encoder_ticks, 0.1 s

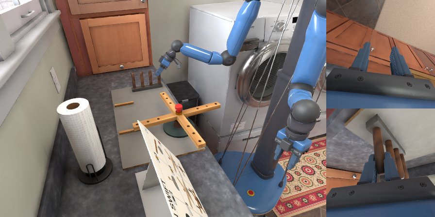R joints 23 7 103 -2 -75 3, 560 -423 112, 52 -25 -82, 44 90 0, 20. L joints 43 -9 120 0 -109 -30, 301 421 70, 4 4 -100, -22 98 3, 45. Torso joints 825. Base. Camera 860 797 683, -21 -80 -56, -96 28 -4
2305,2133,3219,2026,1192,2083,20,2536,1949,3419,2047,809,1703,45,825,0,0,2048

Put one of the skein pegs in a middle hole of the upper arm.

2306,2133,3217,2027,1191,2083,0,2536,1949,3419,2047,809,1704,45,825,0,0,2048
